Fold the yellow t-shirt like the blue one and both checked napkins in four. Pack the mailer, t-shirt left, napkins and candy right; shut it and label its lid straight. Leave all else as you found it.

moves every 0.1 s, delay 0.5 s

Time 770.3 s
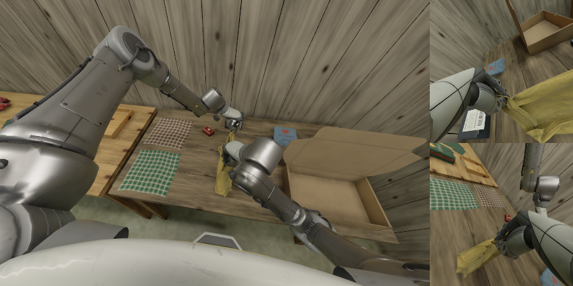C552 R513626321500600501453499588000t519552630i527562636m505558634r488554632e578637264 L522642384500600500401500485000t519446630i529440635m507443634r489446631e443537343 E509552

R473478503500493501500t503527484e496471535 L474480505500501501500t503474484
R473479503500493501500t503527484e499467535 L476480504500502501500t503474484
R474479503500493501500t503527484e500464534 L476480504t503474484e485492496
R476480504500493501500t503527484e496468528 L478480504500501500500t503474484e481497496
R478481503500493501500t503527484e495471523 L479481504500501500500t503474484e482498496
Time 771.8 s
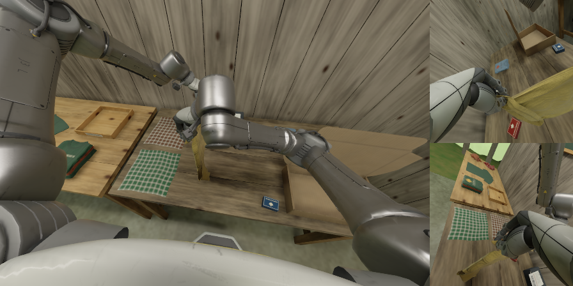C552 R476595328500600501426500567000t519553630i527562636m505558634r488554632e570592313 L486612391500600500400500490000t519446630i529440635m507443634r489446631e414518334 E509552

R491487500500497501500t503527484e500477507 L491486500t503474484
R492487500t503527484e496484505 L492488500t503474484
R493488500500498500500t503527484e495489504 L492489500t503474484
R493489500500497500500t503527484e494492503 L493489500t503474484
R493490499t503526484e495492502 L494490500t503474484e497502499
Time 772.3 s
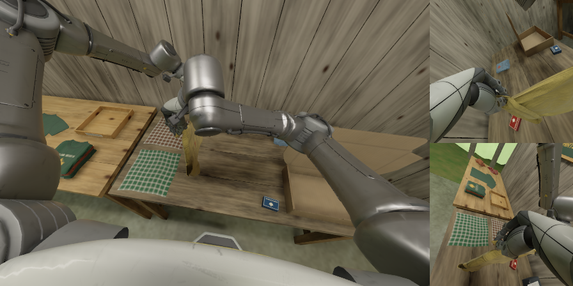C552 R469587329500600500422500562000t519553630i527562636m505558634r488554632e567579319 L479604393500600500400500490000t519446630i529440635m507443634r489446631e407517331 E509552

R494490499500498501500t503526484e498488503 L495490500t503474484e496504500
R496491499500498501500t503527484e501485503 L495491499t503474484e497503500
R497491499500498500500t503527484e501485503 L495491499t503474484e499502500
R497492499500498500500t503527484e501486503 L496491499t503474484
R497492500t503526484e500490502 L497492499t503474484
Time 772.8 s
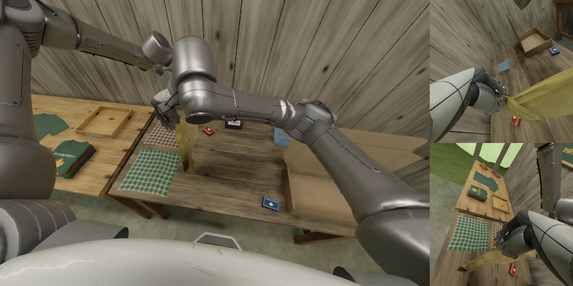C552 R464581330500600500419500559000t519553630i527562636m505558634r488554632e565570322 L474599393500600500400500490000t519446630i529440635m507443634r489446631e404515329 E509552

R498494499500499500500t503526484e498498500 L498494499t503474484
R499496499t503527484e498500500 Lt503474484
Rt503527484 Lt503474484
Rt503527484 L501499499t503474484
Rt503526484 Lt503474484
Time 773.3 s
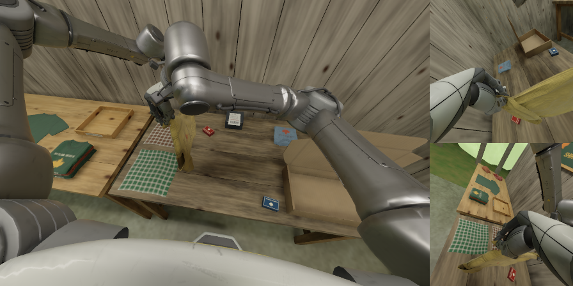C552 R461577330500600500417500556000t519553630i527562636m505558634r488554632e564562323 L471594394500600500400500490000t519446630i529440635m507443634r489446631e401514327 E509552

Rt503526484 Lt503474484
Rt503527484 Lt503474484
R502499497t503527484 L502498497t503474484
Rt503526484 Lt503474484
R502499498t503526484 L502499498t503474484
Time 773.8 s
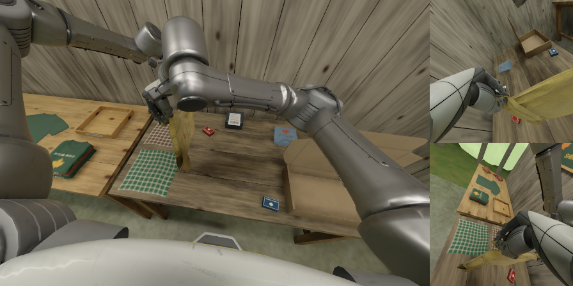C552 R461576330500600500417500555000t519553630i527562636m505558634r488554632e563561324 L471593394500600500400500490000t519446630i529440635m507443634r489446631e401514327 E509552

Rt503527484 Lt503474484
Rt503527484 Lt503474484
Rt503527484 Lt503474484
Rt503526484 Lt503474484
Rt503526484 Lt503474484
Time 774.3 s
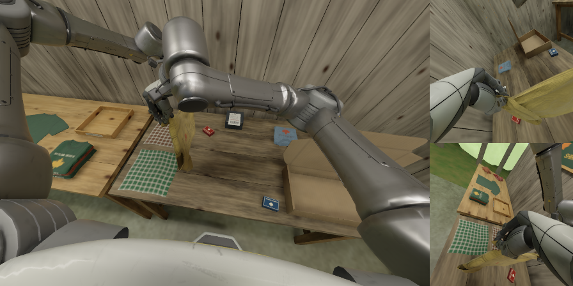C552 R461576330500600500417500555000t519553630i527562636m505558634r488554632e563561324 L471593394500600500400500490000t519446630i529440635m507443634r489446631e401513327 E509552

Rt503527484 Lt503474484
Rt503527484 Lt503474484
R503499498t503526484 L502499498t503474484
R505500497501501500500t503526484 L505499498t503474484
R507501497t503527484 L507500498t503474484
R508502497500501500500t503527484 L508501498t503474484
R509503497500502500500t503526484 L509502498t503474484
R509503497500502500500t503526484 L509502498500499500500t503474484
R509503497500502500500t503527484 L510502498t503474484
R510504497500502500500t503527484 L510502498t503474484
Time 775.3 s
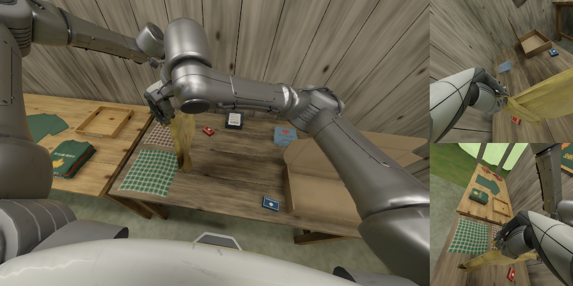C552 R462576330500600501417500556000t519553630i527562636m505558634r488554632e564562324 L472593393500600500400500490000t519446630i529440635m507443634r489446631e401513327 E509552

R511504497500502500500t503527484 L510503497t503474484
R511505497500502500500t503526484 L511504497t503474484
R512506496500502500500t503526484 L513505497t503474484
R513507496500502500500t503527484 L513505497t503474484
R514508497500502500500t503527484 L513507496t503474484
